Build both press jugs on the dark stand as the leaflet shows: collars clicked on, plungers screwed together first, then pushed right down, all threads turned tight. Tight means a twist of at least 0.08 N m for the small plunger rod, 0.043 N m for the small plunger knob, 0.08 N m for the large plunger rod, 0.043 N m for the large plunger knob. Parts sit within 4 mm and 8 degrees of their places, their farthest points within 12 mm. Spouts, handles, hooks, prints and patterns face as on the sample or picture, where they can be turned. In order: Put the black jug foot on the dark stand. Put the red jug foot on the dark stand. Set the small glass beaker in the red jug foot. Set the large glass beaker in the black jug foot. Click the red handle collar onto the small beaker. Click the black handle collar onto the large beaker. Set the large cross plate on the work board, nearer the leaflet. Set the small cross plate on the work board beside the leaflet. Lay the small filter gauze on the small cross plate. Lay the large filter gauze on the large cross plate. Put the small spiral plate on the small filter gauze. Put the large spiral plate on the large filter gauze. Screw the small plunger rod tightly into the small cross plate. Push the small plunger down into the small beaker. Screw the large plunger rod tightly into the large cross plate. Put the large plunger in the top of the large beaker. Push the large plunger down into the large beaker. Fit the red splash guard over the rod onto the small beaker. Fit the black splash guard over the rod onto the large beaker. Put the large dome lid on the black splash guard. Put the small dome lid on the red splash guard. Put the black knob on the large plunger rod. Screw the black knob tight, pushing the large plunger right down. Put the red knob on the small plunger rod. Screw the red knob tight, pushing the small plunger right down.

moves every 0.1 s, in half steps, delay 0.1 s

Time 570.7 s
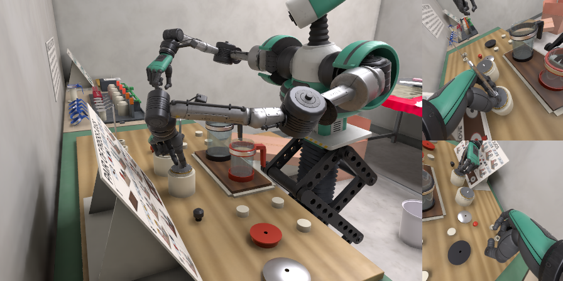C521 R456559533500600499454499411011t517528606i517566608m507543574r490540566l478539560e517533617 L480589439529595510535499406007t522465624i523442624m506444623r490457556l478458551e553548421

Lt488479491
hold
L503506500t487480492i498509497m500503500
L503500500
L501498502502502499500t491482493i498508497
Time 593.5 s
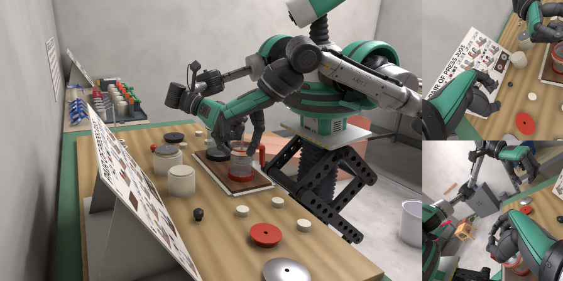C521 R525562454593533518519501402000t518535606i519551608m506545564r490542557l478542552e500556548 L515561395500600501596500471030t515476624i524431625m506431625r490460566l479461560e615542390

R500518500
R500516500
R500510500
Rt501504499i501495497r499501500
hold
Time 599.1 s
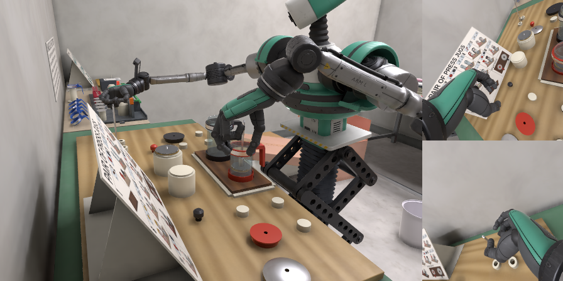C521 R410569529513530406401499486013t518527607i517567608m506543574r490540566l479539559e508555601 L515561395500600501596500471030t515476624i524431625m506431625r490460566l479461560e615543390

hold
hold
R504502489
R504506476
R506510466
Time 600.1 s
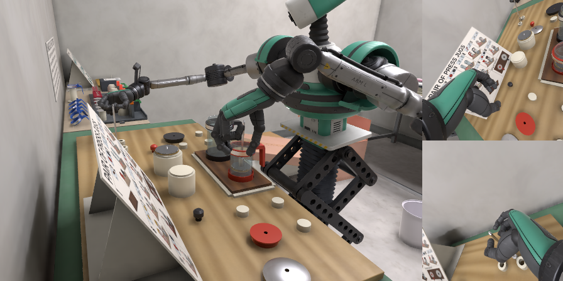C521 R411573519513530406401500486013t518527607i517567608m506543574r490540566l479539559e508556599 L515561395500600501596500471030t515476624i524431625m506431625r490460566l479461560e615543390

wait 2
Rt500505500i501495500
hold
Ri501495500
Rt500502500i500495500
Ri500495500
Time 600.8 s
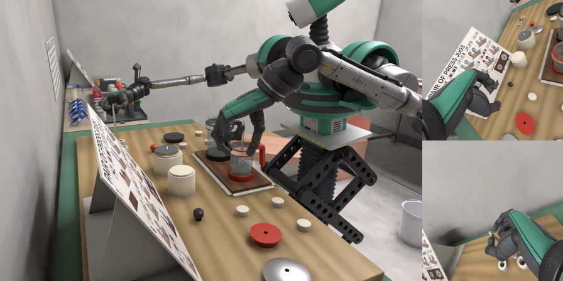C521 R411573519513530406401500486006t518532607i518562608m506543574r490540566l479539559e508556599 L515561395500600501596500471030t515476624i524431625m506431625r490460566l479461560e615543390

Rt500502500i500495500
Rt500503500i501495500
Rt500504500i501495500
Ri501495500
Rt500503500
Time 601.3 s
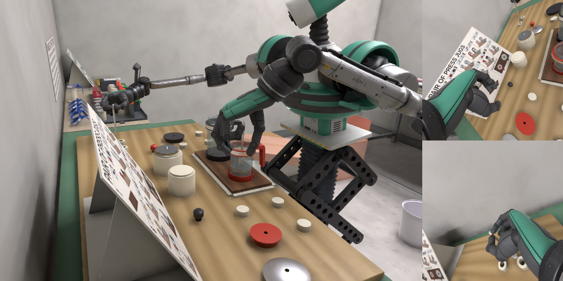C521 R411573519513530406401500486000t518535607i519555608m506543574r490540566l479539559e508556599 L515561395500600501596500471030t515476624i524431625m506431625r490460566l479461560e615542390

Rt500500499i500499499
Rt500503497i500496497m500500498r500500498l500500498
Rt501506495i501494495m500500497r500500497l501500497
Rt501506496m500500497
Rt501507497i501493496m500500497r500500497l501501497
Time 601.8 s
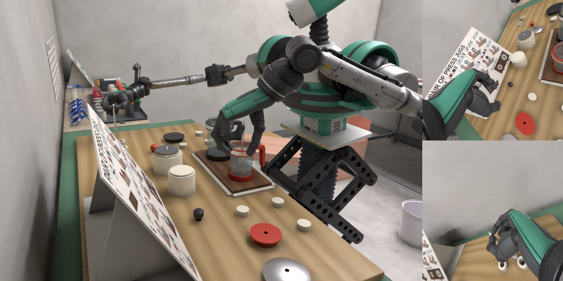C521 R411573519513530406401500486000t518536606i519553608m506543572r491540565l479539558e508556599 L515561395500600501596500471030t515476624i524431625m506431625r490460566l479461560e615543390

Ri501493497m500500497r500500497
Rt501504499i501495498m500500497l500500498
Rt500502499i500497498m500500497r500500497l500500498
Rm500500497
R500498500r499501498l500501499 L495502507500498500500t500503500i500497500m500497500
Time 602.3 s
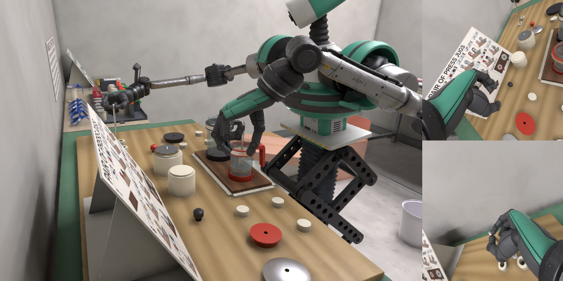C521 R411573519513530406401500486000t518536606i519552608m507544568r491540561l479540554e508556599 L515561395500600501596500471030t515476624i524431625m506431625r490460566l479461560e615542390

R500494500i501497498m500501499 L489506517503494500500
R500488500 L475514536507488499500
R503478500t501503499r500502499 L462522555512480498500
R503468497t501504499 L451526569513476497500
R508456494500496500500m500500499 L446530579516472497500
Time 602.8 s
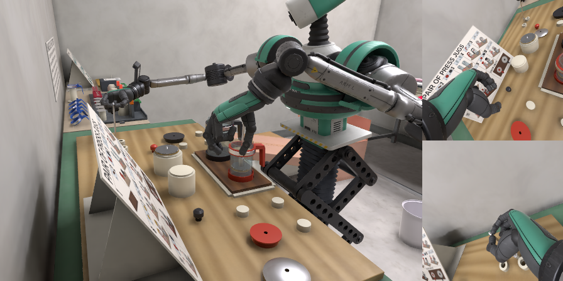C521 R412571519513530406401500486000t517536606i519552608m507545566r490541559l479541553e508555600 L510564402501600506598500479036t515478624i524428625m506428625r490460566l479461560e611545390

R515448487500492500500i501495497l500501499 L443532582517470499500
R522438479500490500500t501505498m500500498r500501499 L441532583516470500500
R531434472500486500500i501494497r500501498l500501498 L443532584517470502500
R539434462500482500500t501506497i501493496 L444532586517470502500e447524518
R550440453500478500500m500500499 L444532583517470504500
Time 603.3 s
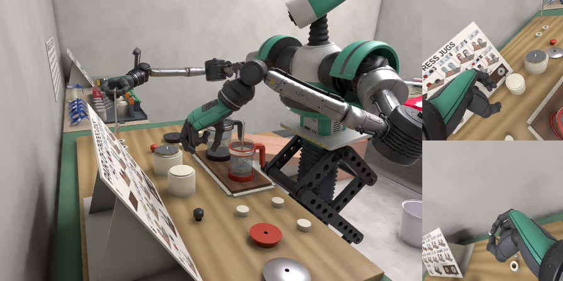C521 R417556515520530407402500479000t518536606i520552608m507545564r490543557l478542552e507550601 L494573424499598520600500506036t515479624i524428625m506428625r490460566l479461560e597552393

R559446446500474500500t501507497i500493496e492480494 L444532583517470504500
R566456439500474500500e491484492 L447532580517472504500
R568468435500474500500e491492486 L451530575515474506500
R571480433500472500500e490498482 L460524562512478505500
R576490432500472500500 L472516544510484502500
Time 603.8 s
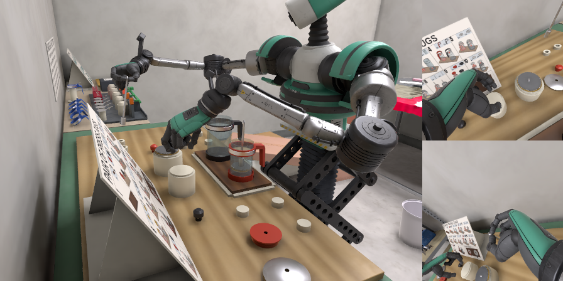C521 R433544500540531413409500458000t517537606i522552608m507545563r490543556l478542551e505546599 L480581447489594533595500531036t515479624i524428625m506428625r490460566l479461560e582560401

R577500430500474500500 L483510527506490501500
R574504430498474501500
R573512434500476500500
R566516439500478500500t502507497i499492495 L502500499
R557516447500480500500e493508472
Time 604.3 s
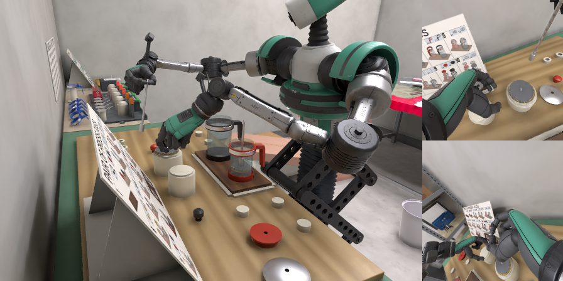C521 R454545482559531426422500438000t517537606i522552608m507545563r490543556l478542551e502548593 L475583453485592536592499539036t515479624i524428625m506428625r490460566l479461560e577563404

R548518455500484500500e492506475
R539516465500486500500e496508480
R529514476500490500500e497508484
R518506485500494500500
R512506490500496500500
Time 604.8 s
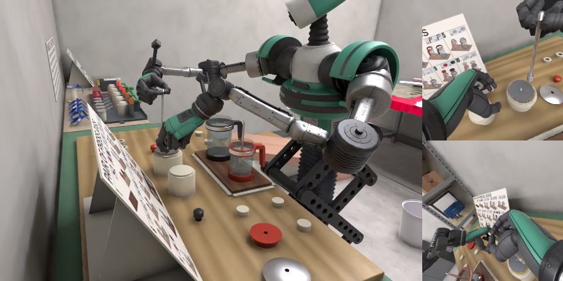C521 R466549472569531435431500427000t518536606i519552608m507545563r490543556l478542551e500550586 L475583453485592536592499539036t515479624i524428625m506428625r490460566l479461560e577563404

R506502495
hold
hold
hold
hold
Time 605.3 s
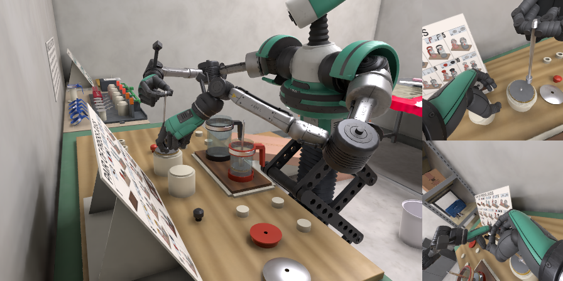C521 R467550470570531436433500426000t518536606i519552608m507545563r490543556l478542551e500551585 L475584453486592536592499539036t515479624i524428625m506428625r490460566l479461560e577563404

R502500499499500498500
R502502499496500498500 L500498503
R502502499495500497500 L493500516
R502502499493500495500 L486502533
R502502499492500494500 L479504549
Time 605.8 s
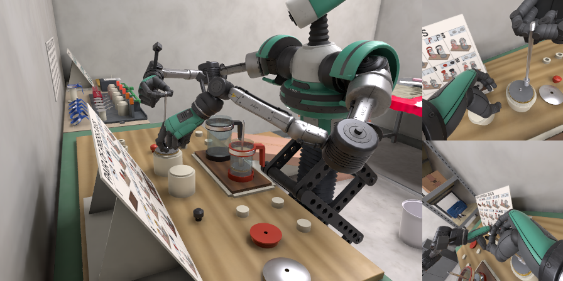C521 R468550470571528435433499426000t518536606i519552608m507545563r490543556l478542551e500552585 L475584454485592536592499539036t515479624i524428625m506428625r490460566l479461560e576563405

R502502499491500492500 L475506560
R502502499491500492500 L475504557
R500504497492500494500 L482504547
R500502497493500495500 L487502534
R503502497496500495500 L491502526
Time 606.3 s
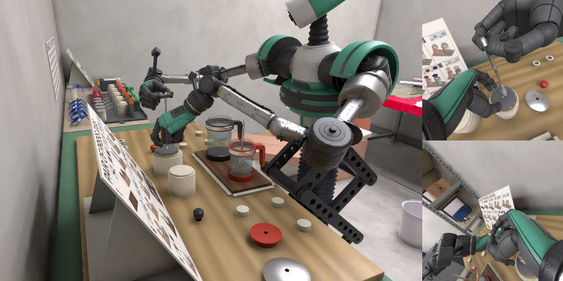C521 R468551469573518434433497426000t518536606i519552608m507545563r490543556l478542551e501557584 L468585469486592536592499538036t515479624i524428625m506428625r490460566l479461560e566564414

L494500515
hold
hold
hold
Lt500495500i500506500m500505500
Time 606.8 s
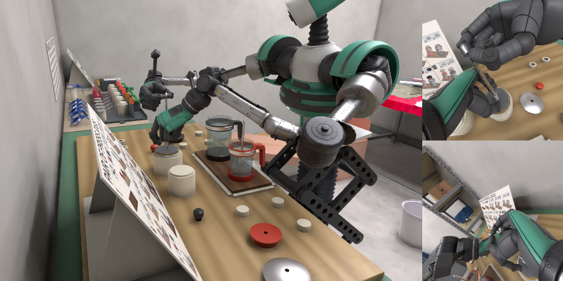C521 R468551469573516433433498426000t518536606i519552608m507545563r490543556l478542551e502557584 L467585472485592536592499539036t515479624i524428625m506428625r490460566l479461560e565565415

Lt500489500i500512500m500511500
Lt500489500i500512500m500511500
Lt500490500i500506499m500505500
R500498500 Lt500498500i500504499m500505500
Lt500498500i500502500
